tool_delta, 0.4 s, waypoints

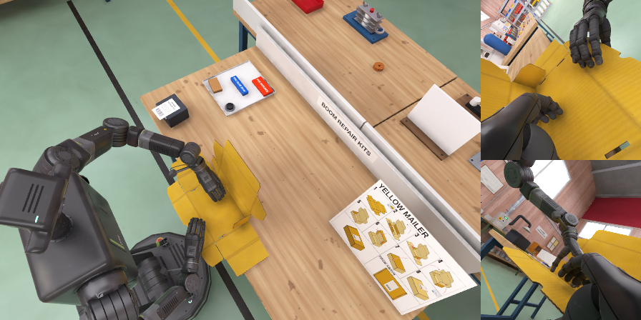R -177 1275 341, 8 57 82, 5 -82 56, 70, tips 15 3 125, 21 88 125, 4 88 125, -12 89 122, -27 90 109. L -110 1243 497, 14 99 7, -55 2 84, 80, tips 15 2 124, 21 -93 125, 4 -93 125, -12 -94 122, -28 -95 107. Base. Camera 2060, 1 89 46, 100 -1 0

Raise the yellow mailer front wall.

R505507489517501499496t500500500i500495500m500495500r500495500l500493501 L504503519500501500485t502490502i499499500m500500500r500500500l500500500 B500500500
